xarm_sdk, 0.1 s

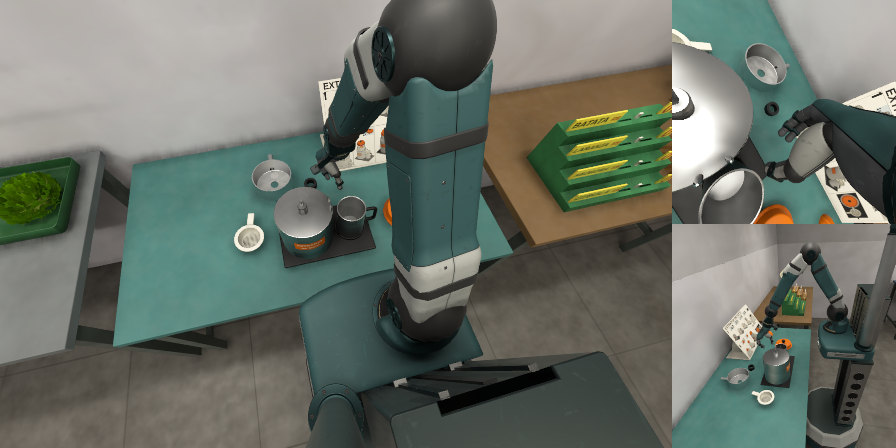R 473 44 174, -27 -17 -95, 91 28 -31, 45, tips 15 17 124, 21 77 125, 4 77 125. Base. Head -14 63. Camera 1 157 848, 44 -11 -89, -25 -97 0
arm.set_servo_cartesian([473.3, 44.0, 174.1, -161.7, 4.6, 108.7])
arm.set_gripper_position(402)
arm.move_thumb(14.5, 16.6, 123.8)
arm.move_index(21.0, 76.8, 125.2)
arm.move_middle(4.4, 77.3, 124.8)
base.move(0.0, 0.0, 0.0)
head.move(-14.2, 62.9)

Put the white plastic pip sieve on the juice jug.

arm.set_servo_cartesian([503.0, 85.3, 179.2, -160.1, 7.9, 125.8])
arm.set_gripper_position(405)
arm.move_thumb(14.7, 16.2, 123.8)
arm.move_index(21.0, 76.9, 125.1)
arm.move_middle(4.5, 77.5, 124.7)
base.move(0.1, 0.0, 0.0)
